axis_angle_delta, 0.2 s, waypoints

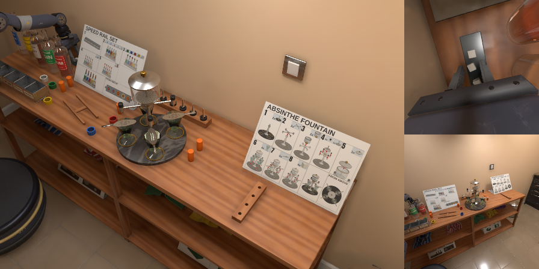R 738 -124 27, 1 -31 -95, -100 -6 0, 37. Base. Camera -391 -1775 1290, 58 41 -71, 57 -82 0

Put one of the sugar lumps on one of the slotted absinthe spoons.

position: 0.0 0.0 0.0; gripper: 1.1
